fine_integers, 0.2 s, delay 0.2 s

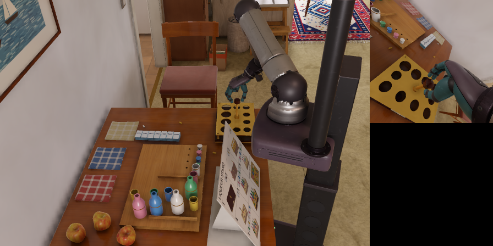R 344 -370 163, 1 -1 -100, 93 38 0, 36, tips 15 22 125, 24 72 125, 7 72 125, -10 40 66, -21 39 60. Base. Camera -72 1106 1200, 34 -72 -61, -92 -38 -7
34436,-36990,16276,17471,25980,-76,3559,1501,2162,12456,2353,7227,12541,667,7214,12536,-995,4011,6584,-2109,3873,6007,0,0,0

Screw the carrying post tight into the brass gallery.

34248,-37137,16141,3711,31239,6,3556,1497,2105,12483,2351,7209,12538,619,7243,12536,-1002,4025,6565,-2082,3861,6001,4,-1,0
